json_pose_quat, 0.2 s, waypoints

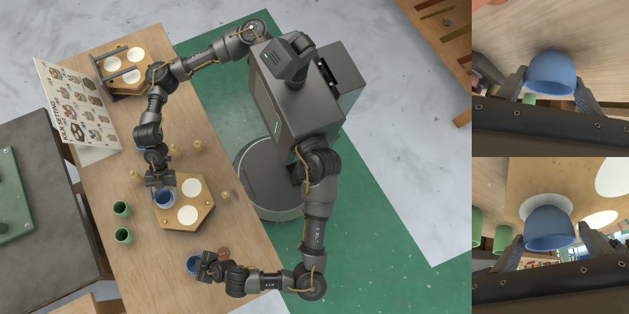R 594 82 115, 22 58 -79, -94 34 -1, 85. L 571 360 37, 50 -35 -79, 58 82 0, 71. Base. Camera 420 487 1495, -11 -31 -94, -93 37 -2
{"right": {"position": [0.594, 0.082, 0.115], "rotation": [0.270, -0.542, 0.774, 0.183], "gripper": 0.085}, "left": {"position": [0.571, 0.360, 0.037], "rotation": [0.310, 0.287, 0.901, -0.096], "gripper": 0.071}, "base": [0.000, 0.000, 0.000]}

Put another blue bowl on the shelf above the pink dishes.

{"right": {"rotation": [0.270, -0.542, 0.775, 0.183]}, "left": {"rotation": [0.310, 0.288, 0.901, -0.097], "gripper": 0.061}}
